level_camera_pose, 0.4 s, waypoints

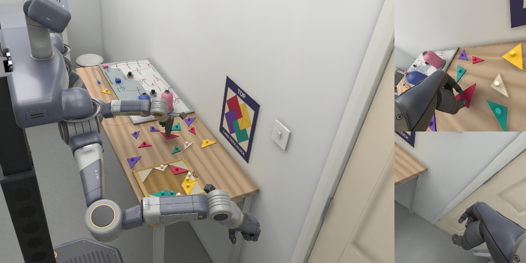R 210 951 768, 0 100 0, 90 0 45, 18, tips 15 24 125, 15 70 126, 7 43 74, -10 40 66, -22 39 60. L -57 1046 1436, 1 100 0, -22 0 -98, 1, tips 15 -35 124, 16 -58 125, 6 -44 67, -10 -41 60, -22 -40 54. Base. Camera 1094, 4 58 81, 100 -8 0
R552738442500600500590500545018t500500500i500500500m500500500r500500500l500500500 L486761609501600500478500402001t500500500i500500500m500500500r500500500l500500500 B500500500

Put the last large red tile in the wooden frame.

Rl501500499 L488755600500600500452500412000t500495499i501506498m500500499r500499500
